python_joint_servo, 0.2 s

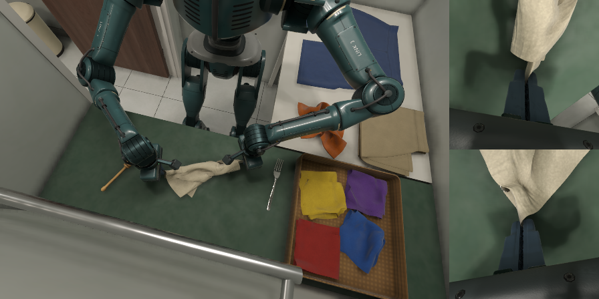R joints 47 25 -57 85 52 -95 -55, 487 -133 820, 0 3 -100, 98 19 1, 2. L joints 74 41 -103 108 71 -72 5, 393 159 817, -1 0 -100, -91 -42 1, 2. Torso joints 421. Base. Camera 638 89 1530, -36 -2 -93, -17 99 5
right.servo_j([0.821, 0.437, -0.990, 1.488, 0.904, -1.656, -0.951])
right.gripper.move(0.002)
left.servo_j([1.297, 0.723, -1.803, 1.882, 1.242, -1.256, 0.095])
left.gripper.move(0.002)
torso.move(0.421)
base.move(0.000, 0.000, 0.000)

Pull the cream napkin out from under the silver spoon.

right.servo_j([0.824, 0.449, -0.982, 1.488, 0.919, -1.654, -0.977])
right.gripper.move(0.005)
left.gripper.move(0.000)
